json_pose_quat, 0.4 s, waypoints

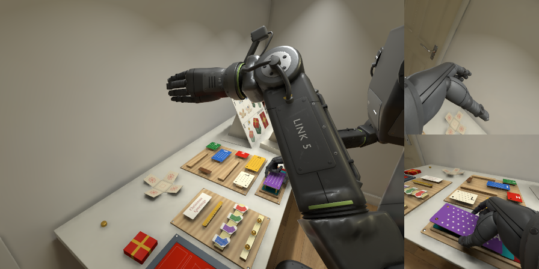R 312 -51 832, -1 59 -81, 100 1 0, 36, tips 13 6 104, 13 73 105, 5 37 59, -8 34 53, -18 33 48. L 492 260 1223, 74 -61 -27, -64 -77 -1, 81, tips 13 10 103, 18 -89 104, 3 -89 105, -11 -90 102, -24 -88 86. Base. Camera 233 619 1296, 49 -76 -42, -84 -55 2
{"right": {"position": [0.312, -0.051, 0.832], "rotation": [0.220, -0.669, -0.677, -0.215], "gripper": 0.036, "thumb": [0.013, 0.006, 0.104], "index": [0.013, 0.073, 0.105], "middle": [0.005, 0.037, 0.059], "ring": [-0.008, 0.034, 0.053], "little": [-0.018, 0.033, 0.048]}, "left": {"position": [0.492, 0.260, 1.223], "rotation": [0.199, 0.748, -0.274, 0.571], "gripper": 0.081, "thumb": [0.013, 0.010, 0.103], "index": [0.018, -0.089, 0.104], "middle": [0.003, -0.089, 0.105], "ring": [-0.011, -0.090, 0.102], "little": [-0.024, -0.088, 0.086]}, "base": [0.000, 0.000, 0.000]}

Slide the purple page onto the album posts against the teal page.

{"right": {"position": [0.312, -0.051, 0.825], "gripper": 0.022, "thumb": [0.013, 0.009, 0.104], "index": [0.013, 0.068, 0.105], "middle": [0.005, 0.037, 0.060]}}
